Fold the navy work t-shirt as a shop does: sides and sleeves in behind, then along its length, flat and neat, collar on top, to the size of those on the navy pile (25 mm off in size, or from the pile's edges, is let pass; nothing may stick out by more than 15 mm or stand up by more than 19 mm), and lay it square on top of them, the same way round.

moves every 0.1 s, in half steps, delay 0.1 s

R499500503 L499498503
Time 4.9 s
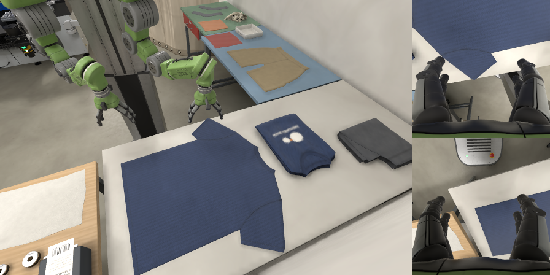C552 R394655401500600500599500513126t518426647i518574647m482574647r482426647e339620448 L497655406500600500401500487126t518574647i518426647m482426647r482574647e443617455

B502504503
R498498501 B508513511
L500500500 B516525522
B523537531
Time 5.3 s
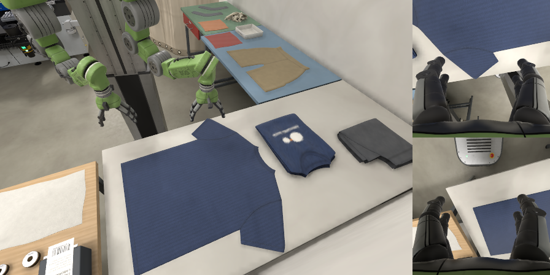C552 R400654400501600500599499516126t518426647i518574647m482574647r482426647e346620444 L502654408501600500401501484126t518574647i518426647m482426647r482574647e449617455

B528546538
B530551543
B531553545
B529550542
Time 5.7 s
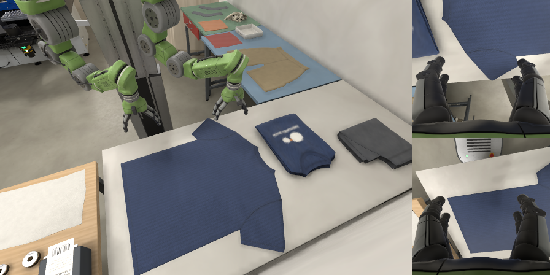C552 R434655392500600500596500528126t518426647i518574647m482574647r482426647e373620431 L535655413500600501404500472126t518574647i518426647m482426647r482574647e474617454

B526543537
B520534529
B513522519
B506510508
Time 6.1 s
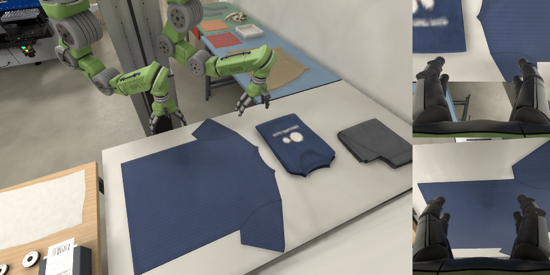C552 R458655392499600500593501536126t518426647i518574647m482574647r482426647e392620425 L556655421499600500407499464126t518574647i518426647m482426647r482574647e491616456

hold
hold
hold
hold
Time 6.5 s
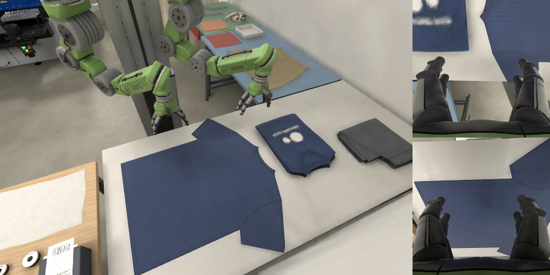C552 R456654392500600500593500536126t518426647i518574647m482574647r482426647e393620424 L555654421500600500407500464126t518574647i518426647m482426647r482574647e492617456

hold
hold
hold
hold
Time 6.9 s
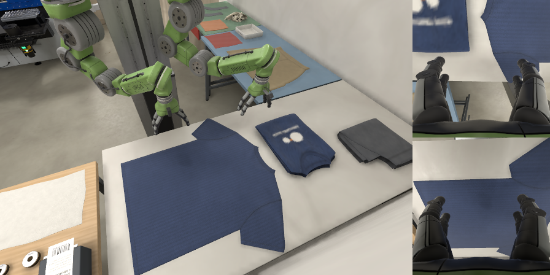C552 R458655391500600500593500536126t518426647i518574647m482574647r482426647e394620424 L557655421500600500407500464126t518574647i518426647m482426647r482574647e492617456

hold
R489502498500494500500t500503501i500496501m500496501r500504501 L492498501500506500500
R483504494500486500500t500507502i500490503m500490503r500510503 L492500501500514500500
R477506492500482500500t500502501i500498501m500498501r500502501 L492500501500520500500
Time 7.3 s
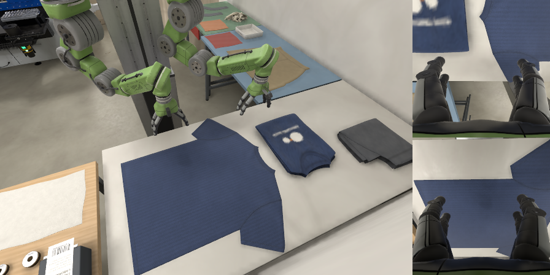C552 R456655391500600500591500541125t518429648i518570648m482570648r482430648e392620424 L555655421500600500405500468126t518574647i518426647m482426647r482574647e492617456

R476508492500480500500t500507502i500489503m500489503r500511503 L490500502500520500500
R473508491500478500500t500498498i500503498m500503498r500497498 L488500502500522500500
R470508490500474500500t500501500i500498500m500498500r500502500 L486498503500524500500
R467508487500472500500t500511501i500484502m500484502r500516502 L486498503500526500500e494512502
